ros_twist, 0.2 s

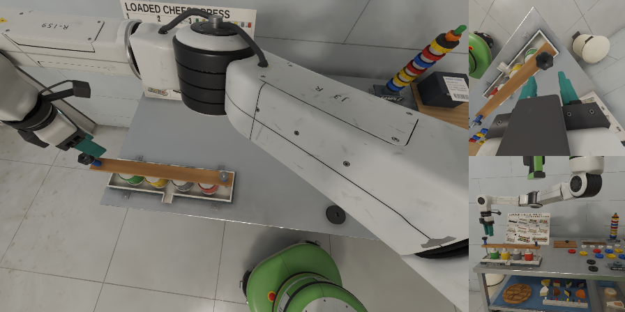R 803 424 194, 0 0 -100, 89 45 0, 46. Base. Head -24 69. Camera 493 172 582, 33 -15 -93, -41 -91 0

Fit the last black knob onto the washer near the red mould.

twist: {linear: {x: 0.064, y: -0.152, z: -0.031}, angular: {x: 0.01, y: -0.01, z: 0.80}}
gripper: {position: 0.047}
cmd_vel: {linear: {x: 0.000, y: 0.000}, angular: {z: 0.00}}
head: {pan: 0.00, tilt: 0.00}
